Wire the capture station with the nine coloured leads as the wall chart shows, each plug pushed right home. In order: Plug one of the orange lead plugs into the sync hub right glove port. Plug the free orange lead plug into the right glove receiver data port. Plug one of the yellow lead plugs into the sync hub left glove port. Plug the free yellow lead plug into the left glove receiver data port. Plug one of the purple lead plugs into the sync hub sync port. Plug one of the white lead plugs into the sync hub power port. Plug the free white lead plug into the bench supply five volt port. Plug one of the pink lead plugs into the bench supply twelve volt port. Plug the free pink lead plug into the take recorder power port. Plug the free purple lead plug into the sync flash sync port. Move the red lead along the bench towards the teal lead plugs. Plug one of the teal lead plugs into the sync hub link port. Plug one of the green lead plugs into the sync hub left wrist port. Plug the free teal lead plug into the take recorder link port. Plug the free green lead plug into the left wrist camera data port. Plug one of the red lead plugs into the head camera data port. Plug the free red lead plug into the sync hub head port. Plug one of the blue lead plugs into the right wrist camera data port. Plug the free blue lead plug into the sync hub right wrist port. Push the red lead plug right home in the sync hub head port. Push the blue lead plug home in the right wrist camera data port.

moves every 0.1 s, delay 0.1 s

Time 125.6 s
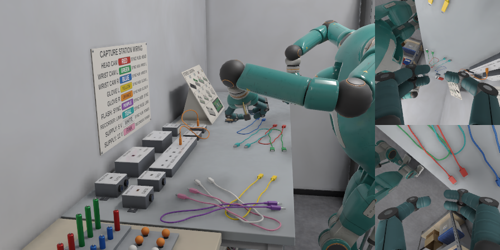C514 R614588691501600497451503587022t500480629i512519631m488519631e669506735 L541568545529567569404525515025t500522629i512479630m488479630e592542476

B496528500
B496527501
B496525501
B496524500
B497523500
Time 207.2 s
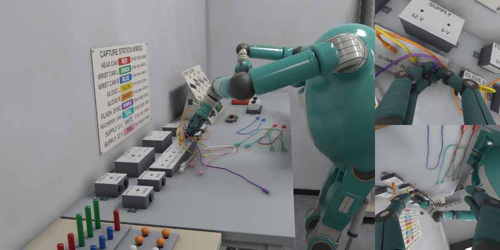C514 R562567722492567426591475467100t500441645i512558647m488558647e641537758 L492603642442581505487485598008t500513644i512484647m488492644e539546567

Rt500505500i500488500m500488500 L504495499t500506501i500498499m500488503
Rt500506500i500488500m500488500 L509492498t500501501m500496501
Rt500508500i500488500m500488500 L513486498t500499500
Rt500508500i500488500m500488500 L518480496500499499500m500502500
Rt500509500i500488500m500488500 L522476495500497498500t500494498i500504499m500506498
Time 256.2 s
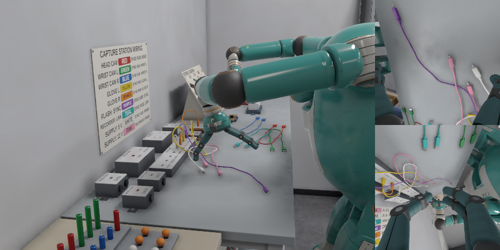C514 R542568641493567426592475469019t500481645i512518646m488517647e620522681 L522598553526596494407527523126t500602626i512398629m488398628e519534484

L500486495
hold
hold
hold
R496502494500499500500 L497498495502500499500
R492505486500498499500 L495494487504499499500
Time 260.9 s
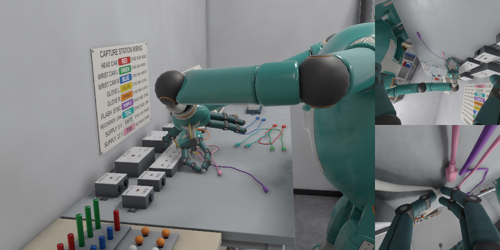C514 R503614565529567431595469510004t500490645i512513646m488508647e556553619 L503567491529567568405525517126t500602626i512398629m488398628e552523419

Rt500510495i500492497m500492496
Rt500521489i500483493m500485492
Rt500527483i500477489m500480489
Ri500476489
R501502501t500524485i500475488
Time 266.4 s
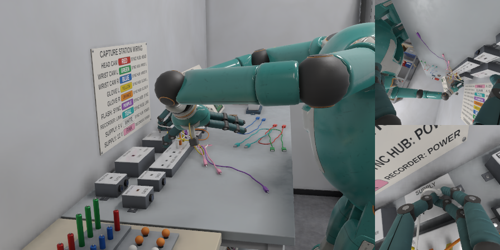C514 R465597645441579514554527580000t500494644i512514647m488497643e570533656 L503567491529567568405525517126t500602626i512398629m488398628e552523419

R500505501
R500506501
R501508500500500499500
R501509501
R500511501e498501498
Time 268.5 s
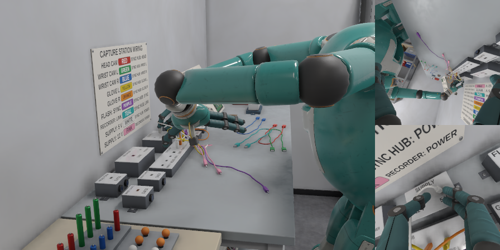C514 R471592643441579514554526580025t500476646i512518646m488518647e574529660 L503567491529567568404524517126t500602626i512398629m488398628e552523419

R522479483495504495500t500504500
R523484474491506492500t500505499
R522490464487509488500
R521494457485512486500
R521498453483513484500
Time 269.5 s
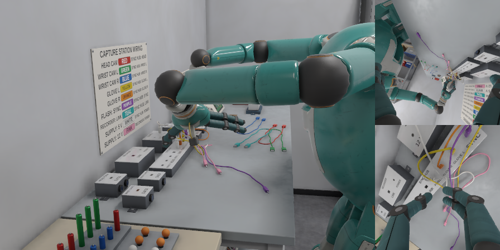C514 R496584605483597485589522539020t500481645i512518646m488518647e568526654 L503567491529567568404524517126t500602626i512398629m488398628e552523419

R518512461482513485500
R518514462482513485500
R518514462483513484500e498518494
R518514462483513484500
R518514462483513485500
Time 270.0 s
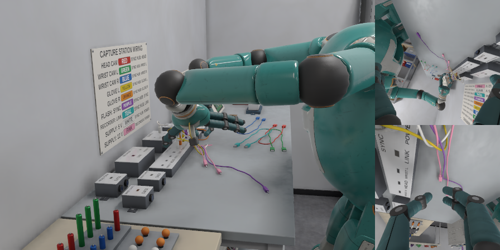C514 R507590582505590456599500511020t500481645i512518646m488518647e566536650 L503567491529567568404525517126t500602626i512398629m488398628e552523419

R518515463483513486500
R515517468484512487500
R512519475486510488500
R508521485490507491500
R504521493493505494500
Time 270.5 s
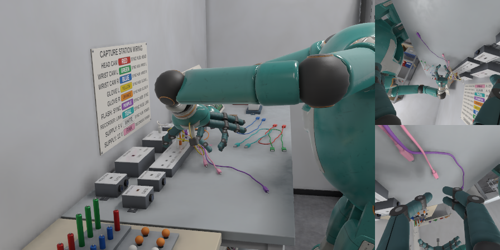C514 R516599565514571431596474493020t500481645i512518646m488518647e569550648 L503567491529567568404524517126t500602626i512398629m488398628e552523419

R501517497496503497500
R500511499498502499500
R500505500499501499500
hold
hold
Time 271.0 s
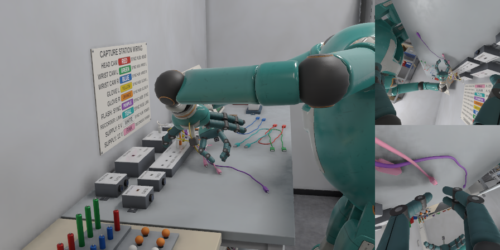C514 R517605564514567427594469490020t500481645i512518646m488518647e571555646 L503567491529567568404524517126t500602626i512398629m488398628e552523419

R500505499
R501510498
R501514496
R501515496500500501500
R501514498
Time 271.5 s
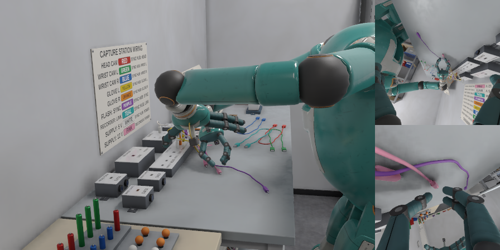C514 R517610562514567427595469490020t500481645i512518646m488518647e571557645 L503567491529567568404525517126t500602626i512398629m488398628e552523419

R501512500
R501508499
R502507499
R503507500
hold
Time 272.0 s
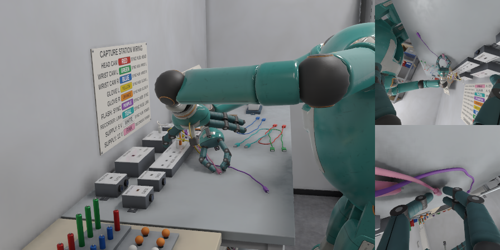C514 R517613562513567427595471490017t500484644i512518646m488518647e571559644 L503567491529567568404525517126t500602626i512398629m488398628e552523419

Rt500497502
Rt500496502
Rt500500502i500496500m500495500
R504506500501499498500t500502501i500495500m500494499
Rt500503501i500495500m500494499
Rt500503501i500495500m500494500
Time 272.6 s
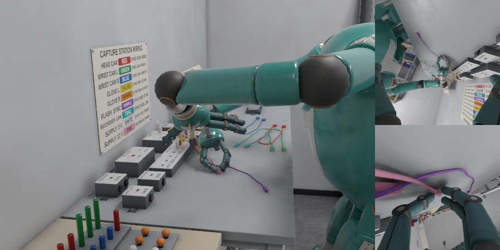C514 R517614562513567427595470490009t500487644i512514647m488513646e571559644 L503568491529567568405525517126t500602626i512398629m488398628e552523419

Rt500502501i500495500
Rt500501501i500495500m500495500
R501506500t500498501i500501500m500494500
Rt500505498i500495498m500495498
Rt500516492i500485494m500488494
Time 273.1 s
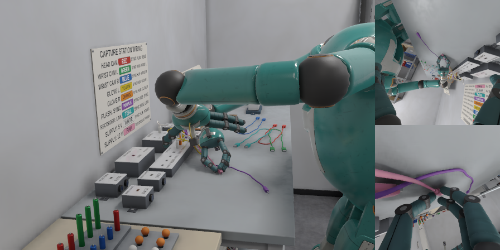C514 R517614562514566427595469490002t500490645i512513646m488504646e571559644 L503567491529567568404525517126t500602626i512398629m488398628e552523419

Rt500526485i500477489m500482489
R502505500t500525484i500474487m500483489
R502502500t500523485i500473487m500486491
R501498501t500522486
R501490502501499501500m500487493
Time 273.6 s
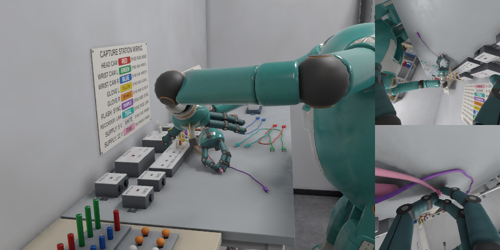C514 R518613562514567427595469490000t500494643i512514646m488498642e571559644 L503568491529567568405525517126t500602626i512398629m488398628e552523419

R501482503503498503500t500520489i500474488m500489494
R500479508506496506500t500514493i500478491m500493497
R500479515509494508500t500508497i500482493m500498499
R500480520513491511500t500507497i500484493m500499499
R501482524516489514500
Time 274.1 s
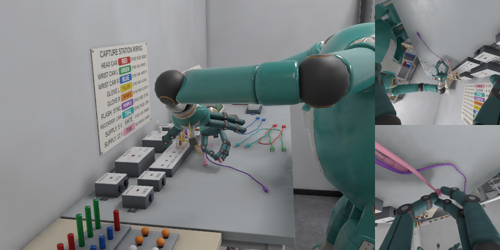C514 R518603569511578438599483496000t500493644i512513647m488500643e570548650 L503567491529567568404524517126t500602626i512398629m488398628e552523419

R501483526517488515500i500485494
R501483526517487514500
R501483525517487514500
R501483526517488515500
R499483526517488515500
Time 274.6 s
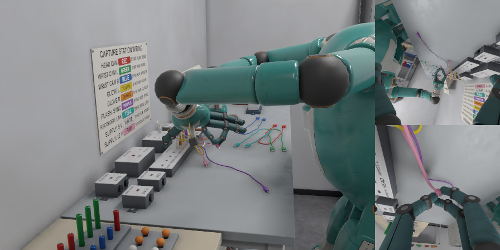C514 R517592585493595470597514522000t500493644i512513647m488500643e571532657 L503567491529567568404525517126t500602626i512398629m488398628e552523419

R497484527518488515500
R491485529517488515500
R483486531516489514500
R475488534516489513500
R469488535516489513500
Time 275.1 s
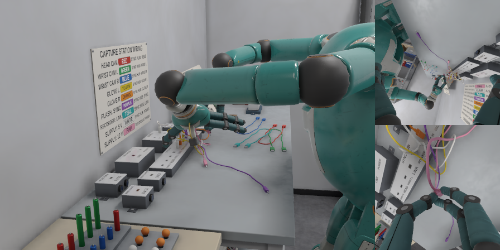C514 R509585601472596493584528546000t500493644i512513647m488500643e574522661 L503567491529567568404525517126t500602626i512398629m488398628e552523419

R465488537515489514500i500484493m500497499
R465489536515489514500
R466492534515490514500t500510495i500483492m500496498
R466496531514491513500t500513494i500480491m500494497e501498501
R468505525512492511500t500510495i500483492m500496498e497503498
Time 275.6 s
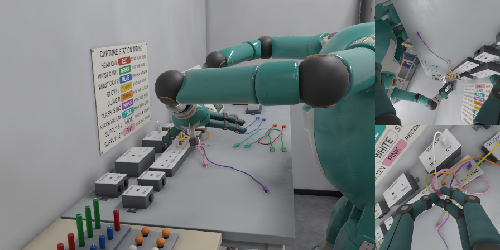C514 R488580620448585510564531570000t500493644i512513647m488499643e575520662 L503567491529567568404525517126t500602626i512398629m488398628e552523419

R469512518510493509500t500513494i500480491m500494497
R473518512508495507500t500516492i500478490m500492496
R477520507506496506500t500518490i500476488m500490494
R483516504504497504500t500517491m500491495
R490510503502498503500t500515493i500478490m500494497
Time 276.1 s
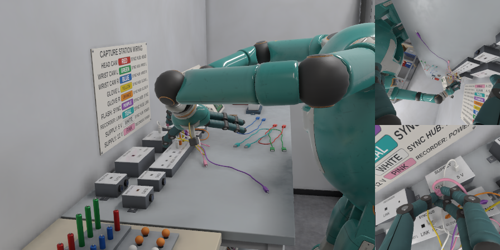C514 R474588626436575515553529580000t500493644i512513647m488498642e571526658 L503567491529567568404525517126t500602626i512398629m488398628e552523419

R495504501501499502500t500508496i500483492m500498499
Rt500511495i500487495m500499499
Rm500498499
R501501500i500486495
hold
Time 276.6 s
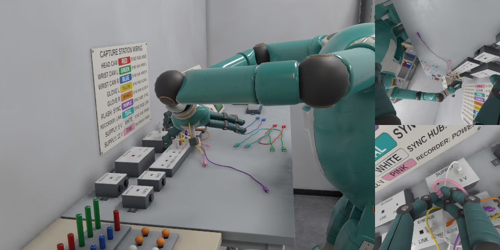C514 R473589626435574515552529581000t500493644i512514647m488500643e571527657 L503567491529567568404524517126t500602626i512398629m488398628e552523419

hold
R499500500
R494501501500500499500
R488503502501500498500
R481505503501500497500
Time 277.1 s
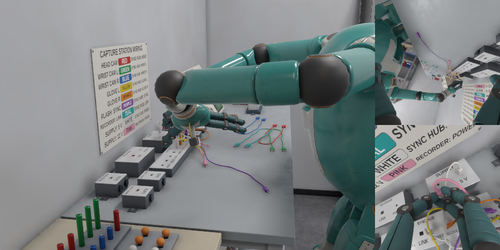C514 R470590627436575516552527581000t500493644i512514648m488500643e569528655 L503567491529567568404525517126t500602626i512398629m488398628e552523419

R477506504501500497500
R481506503501500498500
R488507502501500498500
R494507501
R497507500
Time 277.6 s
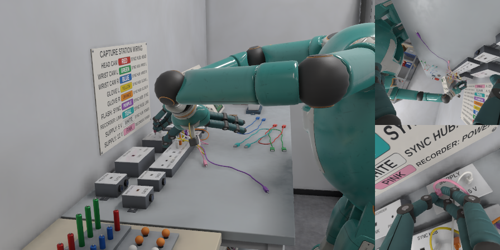C514 R462594628439577517554524581000t500493644i512514648m488500643e563530648 L503567491529567568404525517126t500602626i512398629m488398628e552523419

R500507501
R500506500
R500505500
hold
R500502500
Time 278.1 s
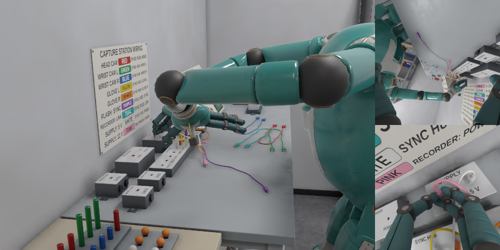C514 R462596628439577518554524581000t500493644i512514648m488500643e563531647 L503567491529567568404524517126t500602626i512398629m488398628e552523419

Rt500514493i500483493m500494497
Rt500517491i500480492m500492496
Rt500519489i500478490m500490495
Rt500525484i500473487m500486492
R500503500t500529480i500469484m500483489
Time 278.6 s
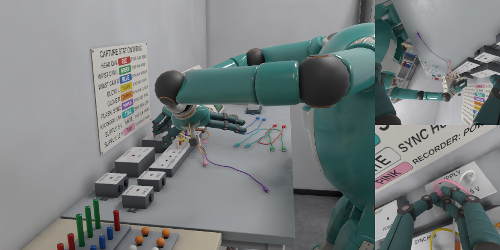C514 R462596628439577518553524581000t500494643i512514647m488498643e563532647 L503567491529567568405525517126t500602626i512398629m488398628e552523419

R500504500m500483489
R500506500
R500508500i500468483
R500510500
R500512500
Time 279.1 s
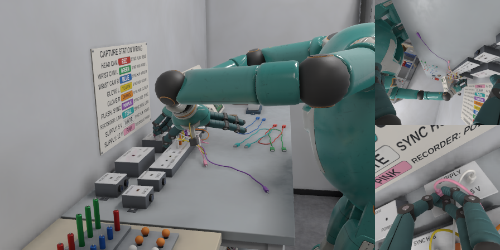C514 R461597628438577518553524581000t500496643i512514647m488497642e563532647 L503567491529567568404524517126t500602626i512398629m488398628e552523419

R501513500
R501512500
R501512501
hold
hold
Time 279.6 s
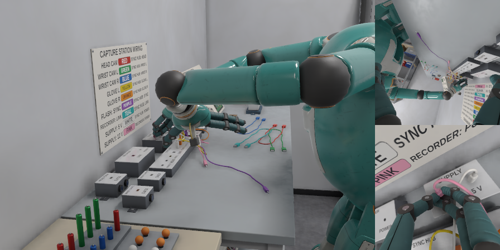C514 R461598628438576518553524581000t500496643i512514647m488497642e563533647 L503568491529567568405525517126t500602626i512398629m488398628e552523419

R501505501t500527481i500469484m500485490
R500500501t500518488i500476489m500492495
R500499501t500501498i500491496m500508502
R500499500t500488502i500502499m500519504 L500499502500501500500
R501498499t500486503i500504499m500519504 L506503509497502501500
